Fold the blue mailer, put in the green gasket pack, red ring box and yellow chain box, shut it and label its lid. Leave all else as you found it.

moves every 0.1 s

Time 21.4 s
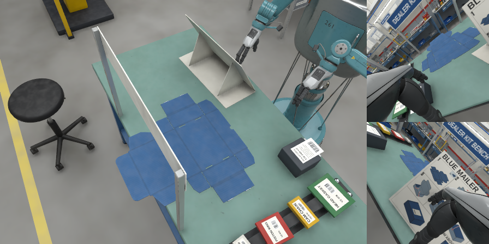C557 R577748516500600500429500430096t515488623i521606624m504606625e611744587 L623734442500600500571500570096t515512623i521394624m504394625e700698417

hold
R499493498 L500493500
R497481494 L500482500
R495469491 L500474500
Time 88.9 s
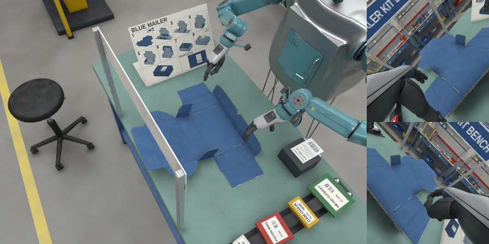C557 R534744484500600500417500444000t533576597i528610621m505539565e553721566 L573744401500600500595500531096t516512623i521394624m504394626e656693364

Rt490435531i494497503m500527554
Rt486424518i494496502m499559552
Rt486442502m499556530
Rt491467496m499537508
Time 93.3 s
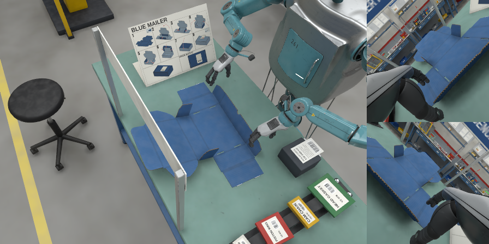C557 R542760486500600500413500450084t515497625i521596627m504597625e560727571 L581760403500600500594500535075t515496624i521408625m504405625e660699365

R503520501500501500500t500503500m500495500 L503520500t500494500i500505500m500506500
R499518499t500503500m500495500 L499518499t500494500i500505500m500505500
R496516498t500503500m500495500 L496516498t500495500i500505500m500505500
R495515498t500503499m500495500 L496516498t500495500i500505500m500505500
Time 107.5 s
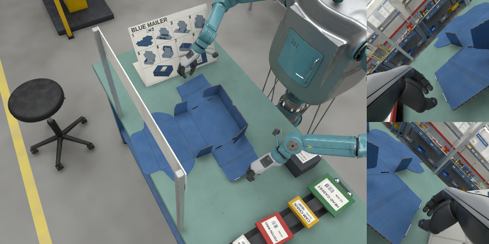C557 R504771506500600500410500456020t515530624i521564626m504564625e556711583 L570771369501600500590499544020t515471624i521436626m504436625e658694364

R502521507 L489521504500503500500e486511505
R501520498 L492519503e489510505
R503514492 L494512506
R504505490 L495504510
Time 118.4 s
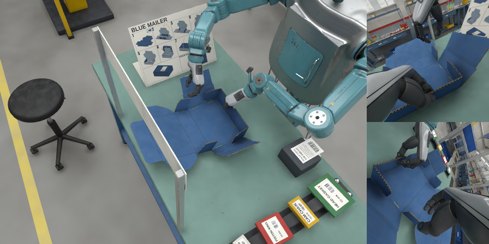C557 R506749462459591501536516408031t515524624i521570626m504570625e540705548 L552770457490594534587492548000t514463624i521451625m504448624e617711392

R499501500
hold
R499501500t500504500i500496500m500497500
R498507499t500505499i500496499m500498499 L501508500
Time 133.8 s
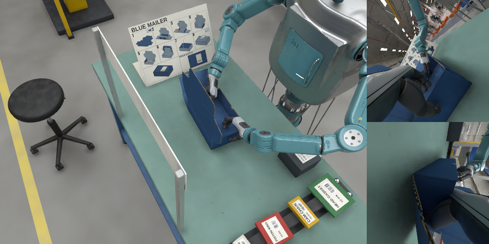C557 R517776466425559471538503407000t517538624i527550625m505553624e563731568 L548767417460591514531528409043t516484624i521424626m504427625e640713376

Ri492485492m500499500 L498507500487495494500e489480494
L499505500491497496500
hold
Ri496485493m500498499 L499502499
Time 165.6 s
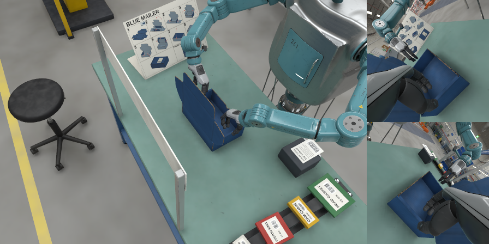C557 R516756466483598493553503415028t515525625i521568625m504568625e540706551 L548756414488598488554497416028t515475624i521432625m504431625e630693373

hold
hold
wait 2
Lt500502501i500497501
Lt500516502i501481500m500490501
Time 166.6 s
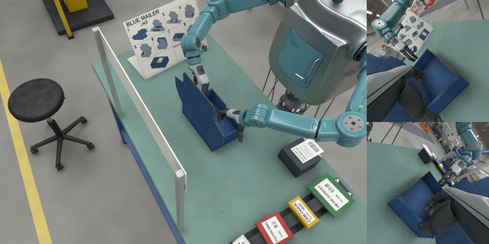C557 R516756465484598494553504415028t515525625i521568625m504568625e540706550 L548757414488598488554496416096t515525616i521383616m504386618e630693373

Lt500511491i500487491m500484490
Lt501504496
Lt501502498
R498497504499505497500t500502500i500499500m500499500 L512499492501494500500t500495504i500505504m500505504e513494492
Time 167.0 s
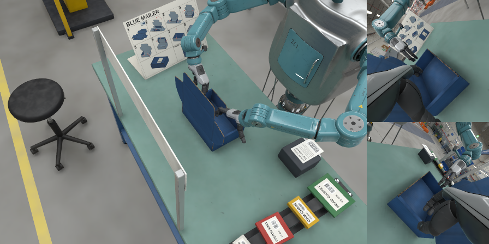C557 R516756465484598494553504415028t515525625i521568625m504568625e540706550 L548757414488598488554496416096t515536607i521370607m504370608e630693373

R494490511499514492500 L533498478502484500500
R492485516499521489500t500501500 L549496468503476501500t500496504i500505504m500505504
R491483518498524488500 L554497466504473501500t500497503i500504504m500504504
R490484518498524488500 L553497466504473500500
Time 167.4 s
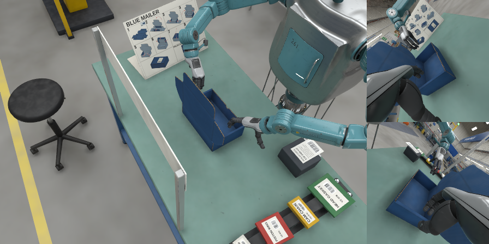C557 R513750471496600494529496404026t515526625i521567625m504567625e540704558 L566755402490599488577500436096t515531612i521376612m504376613e652689364

R489484519498524487500 L553497466504473500500t500498501i500501500m500501500
R490484519498523487500 L553496466504473500500t500490505i500508503m500505501
R491484518498523488500e504490523 L554497466504474500500t500499500i500501500m501500500
R491485518499524488500 L553497465504474500500t500495503i500505504m500503502
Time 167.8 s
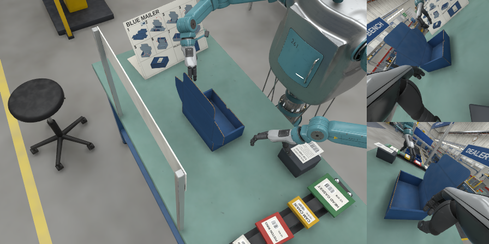C557 R510744479512599490493491401026t515526625i521567625m504567625e542701567 L589754387494599491596503471096t515524615i521382615m504380615e680685363

R490484519499524487500 L553497465504473500500t501489505i500509504m500505502
R493488515498518490500 L553497465504473500500t501484507i499513505m500507502
R497494507499509495500 L553497465504474500500t500506497i500494497m500496499
L553497465504474500500e545482526
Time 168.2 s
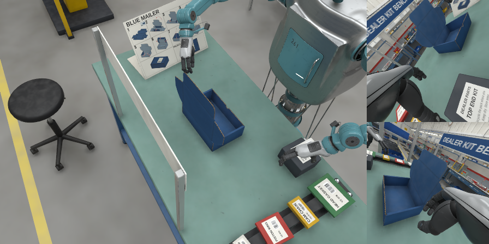C557 R507738485522596483466492406026t515526625i521567625m504567625e544698574 L612752372496600495599505510096t515515620i521389618m504384617e704677371

L553498465503474499500m500494498e540486528
L550505468503476500500
L546517471502480500500
L538527475501484500500t500501499
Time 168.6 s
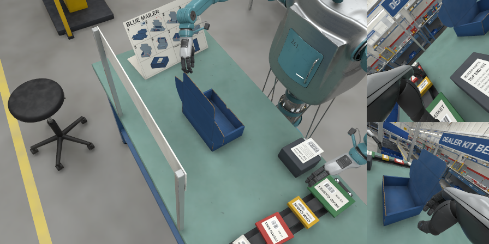C557 R507738485522596484466492406026t515526625i521567625m504567625e544698574 L633755359497600498590504544096t515528614i521378614m504378615e718671381

L529532480500489500500
L519527487500494500500
L509513495
L502503499
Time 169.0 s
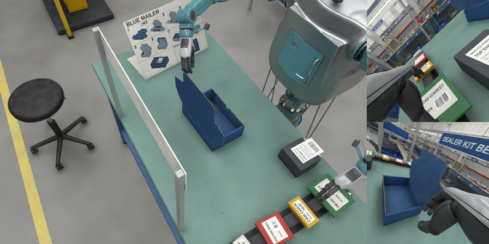C557 R507738485522596484466492406026t515526625i521567625m504567625e544698574 L642765352497600498584504553096t515528613i521378614m504378615e719674382

hold
hold
L501507498
L502515497
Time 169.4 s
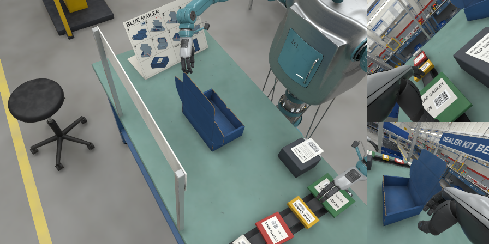C557 R507738485522596484466492406026t515526625i521567625m504567625e544698574 L642767352497600498584504553096t515528613i521378614m504378615e719675382

L502519497
L501518499
L500511500
hold
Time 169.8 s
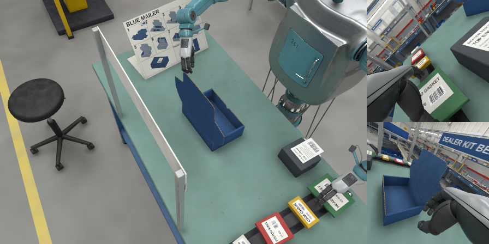C557 R507738485522596484466492406026t515526625i521567625m504567625e544698574 L642773351497600498584504553096t515528613i521378614m504378615e717678380

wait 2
Lt500495503i500505504m500505504
hold
Li500506504m500505504
Li500507504m500505503
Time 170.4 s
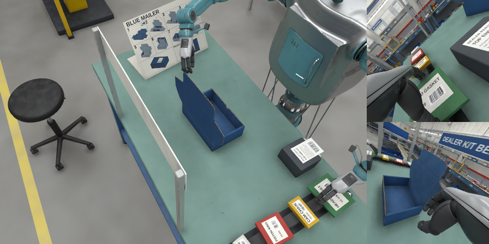C557 R507738485522596484466492406026t515526625i521567625m504567625e544698574 L642773352497600498584504553096t515524616i521383618m504382619e717678380

Li500506504m500506503
Lt501498501i500505503m500505503
Lt500497502i500506503m500505503
Lt500496503i500507504m500504503
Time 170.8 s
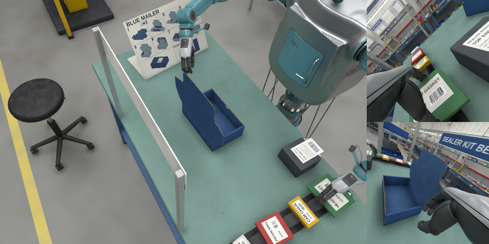C557 R507739485522596484466492406026t515526625i521567625m504567625e544698574 L642773352497600498585504553096t515521618i521389622m504388622e717678380

Li500501500m500505502
Lt500497502m500505502
Lt500502498m500505501
Lt500494502i500503501m500501500
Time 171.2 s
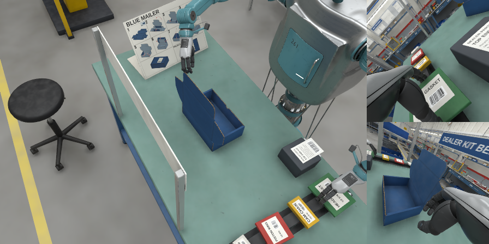C557 R507739485522596484466492406026t515526625i521567625m504567625e544698574 L642773352497600498584504553096t515520619i521391622m504392625e717678380

Lt500486504i500508503m500503500
Lt500478506i500513504m500505501
Lt500479505i500513504m500508501
Lt500482504m500509501
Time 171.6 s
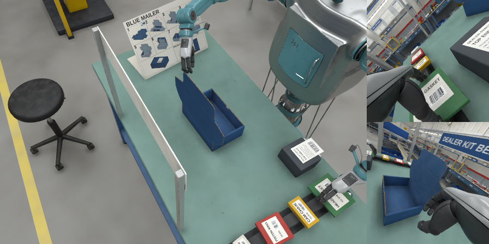C557 R507738485522596484466492406026t515526625i521567625m504567625e544698574 L642773352497600498584503553096t515515621i521392623m504391624e717678380

Li499514504
hold
Lt500483503m500509501
L500495500
L500484500
L495472502
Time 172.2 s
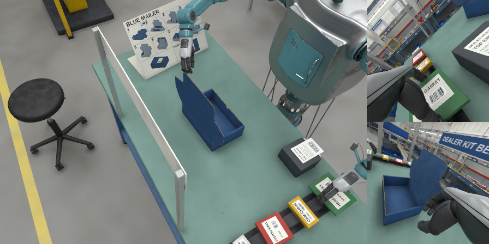C557 R507739484522596484466492406026t515526625i521567625m504567625e544698574 L642768352497600498584504553096t516514621i521391623m504391624e718676381

L487464508
L476464516500502500500t499485503i500515504m501511502e502492502
L467468523500506500500e495500496
L459477529500511500500
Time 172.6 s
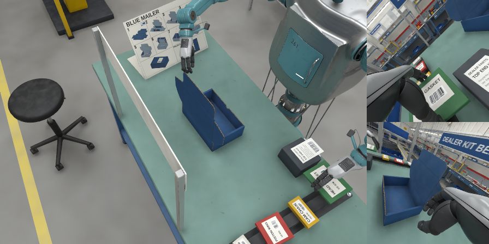C557 R507738485522596484466492406026t515526625i521567625m504567625e544698574 L631754359497600498587504548096t515515621i521392623m504392624e718673381

L454489534500517499500
L451497537500521500500
L450500539500523500500
L450500539500523500500
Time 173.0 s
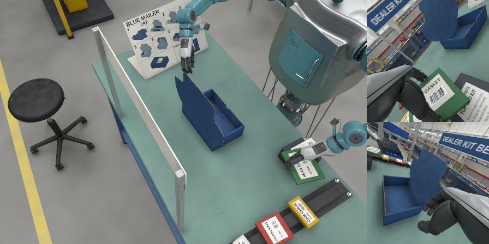C557 R507738485522596484466492406026t515526625i521567625m504567625e544698574 L610753376497600499598503519096t515515621i521392623m504392624e705677371

L450500538500523500500
L450501538500523500500
L450501539501523500500e442513485
L451501539501523500500e440509489
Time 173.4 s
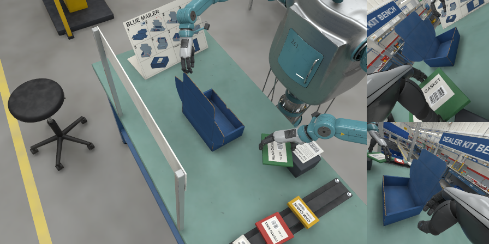C557 R507738485522596484466492406026t515526625i521567625m504567625e544698574 L589753392498600500599502485096t515515621i521392623m504392624e682684363

L451502538500523500500t498485503e438507494
L451504538500523500500e436507500
L451504538500523501500e437505506
L452504538500523501500
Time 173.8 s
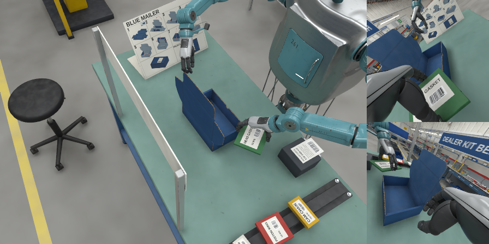C557 R507738485522596484466492406026t515526625i521567625m504567625e544698574 L568755409498600501588502453096t515515621i521392623m504392624e654687363

L452504538500522500500
L455504537500520500500
L458503535500518501500
L461503533500516501500
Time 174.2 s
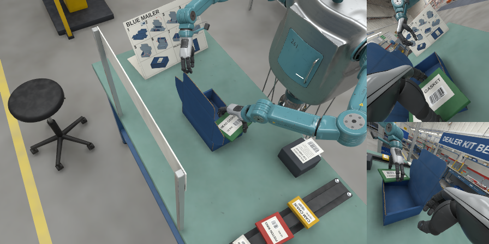C557 R507739485522596484466492406026t515526625i521567625m504567625e544698574 L550756424499600502571502430096t515515621i521392623m504392624e630690372

L462503532500515501500
L462503532500514500500
L462503531500514500500
L471502525500511501500e469505536
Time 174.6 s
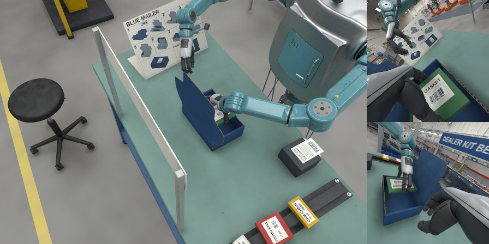C557 R507739485522596484466492406026t515526625i521567625m504567625e544698574 L534758438500600503554502416096t515515621i521392623m504392624e612696389

L486501512
hold
Lt500486503
hold
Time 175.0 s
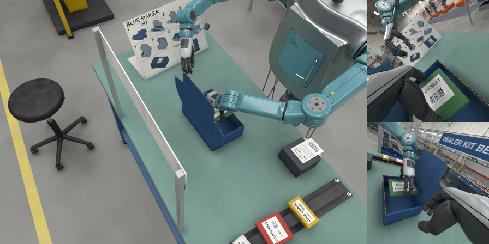C557 R507738484522596484467492406026t515526625i521567625m504567625e544698574 L532758440499600502553502415096t515515621i521392623m504392624e608696393

L499507500
L497519501
L497528501
L498532500
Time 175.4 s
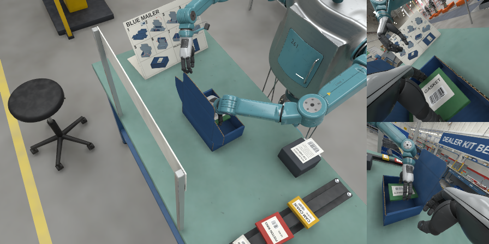C557 R507739485522596484466492406026t515526625i521567625m504567625e544698574 L531765440499600502553502415096t515516621i521392623m504392624e608700396

L500533500
L501531500
L500525500
L500519500
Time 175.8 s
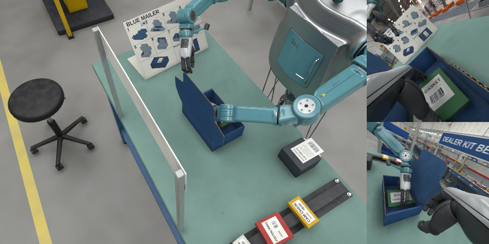C557 R507739485522596484466492406026t515526625i521567625m504567625e544698574 L531779440499600502553502415096t515516621i521392623m504392625e607708402

L500512500
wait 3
Lt500493502i500507502m500505501
Lt499500500i500501500m500500501
Lt500501499i500499499m500499499
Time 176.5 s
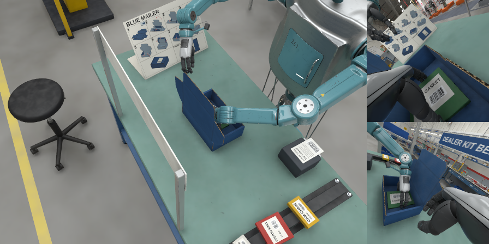C557 R507738485522596484466492406026t515526625i521567625m504567625e544698574 L531781440499600502553503415096t515517621i522392623m505391625e608709404

Lt500501499i500499499m500499499
Lt500502499i500498499m500498498
Lt500502498i500498498m500498498
Lt500507496i500492495m500491494
